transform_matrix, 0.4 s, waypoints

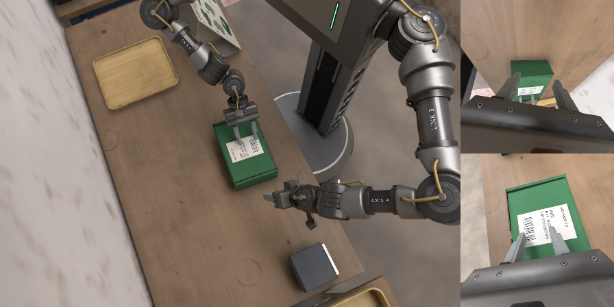R 402 33 101, 27 58 -76, 92 -39 3, 47. L 478 255 169, 12 -51 -85, 87 -36 34, 66. Base. Camera 726 422 1325, -19 -30 -94, -74 66 -6
right matrix: 0.284 0.920 0.272 0.402 0.710 -0.392 0.585 0.033 0.644 0.027 -0.764 0.101; gripper: 0.047
left matrix: 0.483 0.867 0.122 0.478 0.780 -0.363 -0.509 0.255 -0.397 0.341 -0.852 0.169; gripper: 0.066
base: 0.000 0.000 0.000

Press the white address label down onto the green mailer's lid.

right matrix: 0.291 0.919 0.264 0.399 0.708 -0.393 0.587 -0.034 0.644 0.016 -0.765 0.143; gripper: 0.066
left matrix: 0.483 0.867 0.122 0.478 0.780 -0.364 -0.509 0.254 -0.397 0.341 -0.852 0.169
base: 0.000 0.000 -0.001
